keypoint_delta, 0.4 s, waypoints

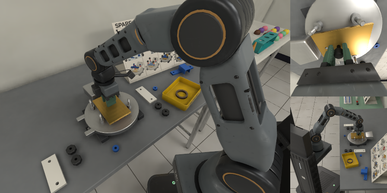R -136 442 412, -1 100 0, 62 1 -78, 23. Base. Camera 529, 1 71 70, 100 -2 0

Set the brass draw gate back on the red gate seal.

R500502500494500510510500489 B500500500
